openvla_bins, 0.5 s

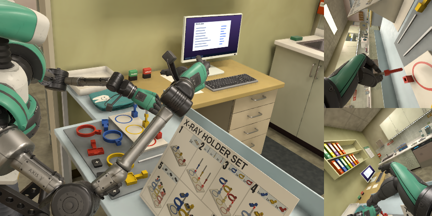R 60 -125 972, -34 -30 89, 91 -35 22, 96, tips 15 -12 123, 21 106 124, 4 106 125, -13 107 122, -28 104 102. L -18 25 1360, 52 47 71, -70 -23 67, 0, tips 15 -36 124, 17 -55 126, 7 -45 63, -10 -43 56, -22 -42 51. Base. Camera 1614, 8 -89 -45

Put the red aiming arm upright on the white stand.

128 128 128 128 128 128 255 128 128 128 128 128 128 128 128 128 128 128 128 128 128 128 132 127 150 165 162 135 0 128 128 128 128 128 128 128 128 128 128 128 128 128 128 128 128 128 128
